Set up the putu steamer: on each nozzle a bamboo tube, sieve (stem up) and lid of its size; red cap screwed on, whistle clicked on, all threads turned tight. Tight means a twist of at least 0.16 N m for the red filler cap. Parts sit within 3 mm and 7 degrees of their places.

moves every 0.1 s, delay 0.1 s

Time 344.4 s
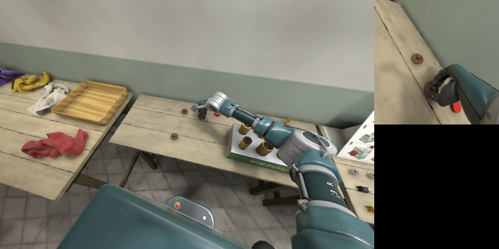C555 R524648371500600500475500597017t515531624i524562625m506563625r490540566l479539559e582584285

Rt500503500i500495500m500496500
Rt500504500i500495500m500496500
Ri500494500m500496501
R500497499t500499500i500499499m500496500
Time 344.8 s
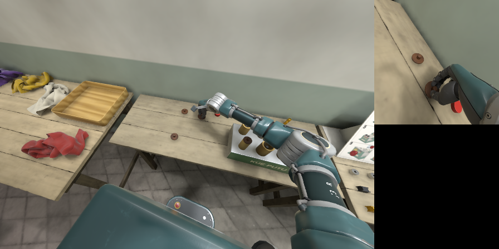C555 R524648371500600500475500597008t515534624i524556626m506558625r490540566l479539559e582584285

R501487497t500503499i499498499m500499499
R505475493500501499500t501509497i499497498m499498498r500500498l500501499
R513465485500502499500t501514496i499495498m499497498r500500497l501500497
R520461476500502500500t501512496
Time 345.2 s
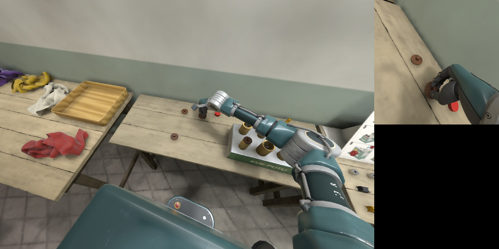C555 R525643370500600500476500597007t515534624i524555625m506557625r490541565l479539559e584582285

R527461470500503500500t501510497i499495498m500495498r500500497l501501497e535479478
R529464467500503500500r500500497l501501497
R530467466500503500500m500494497
R531470465499503500500r500501497l500500498
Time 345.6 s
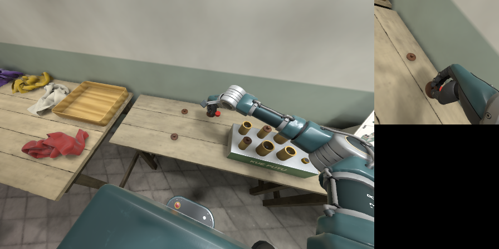C555 R536626358500600501480499598004t515537624i524554625m506557625r490540561l479540555e601573273

R533472464499503500500
R533473463499504500500r500501497l500500498
R534475462499504499500e527483459
R534477462500503499500e525483455
